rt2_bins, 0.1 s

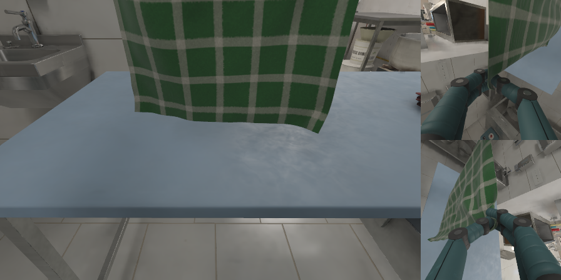R 477 -135 1332, 52 68 -51, 70 0 72, 0, tips 0 1 144, 12 0 146, -12 7 149. L 478 136 1333, 75 11 -65, -66 0 -75, 0, tips 0 7 146, 12 0 147, -12 -4 147. Base. Head 0 34. Camera 197 0 1065, 83 0 -57, 0 -100 0

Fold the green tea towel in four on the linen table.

0 128 128 128 128 128 128 255 128 128 128 128 128 128 128 128 128 128 128 128 128 128 128 255 128 128 128 128 128 128 128 128 128 128 128 128 128 128
